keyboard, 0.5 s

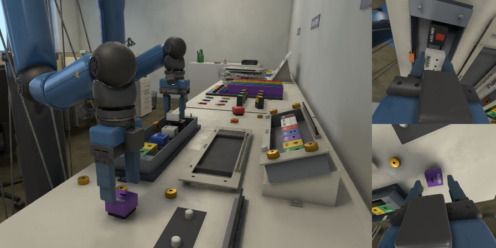R -119 258 486, 0 100 0, -41 0 -91, 66. L -36 237 969, 0 100 0, 96 0 -29, 44. Base. Camera 1118, 0 27 96, 100 -2 0

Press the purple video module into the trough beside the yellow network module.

R> a1 f20 L> f19 x10
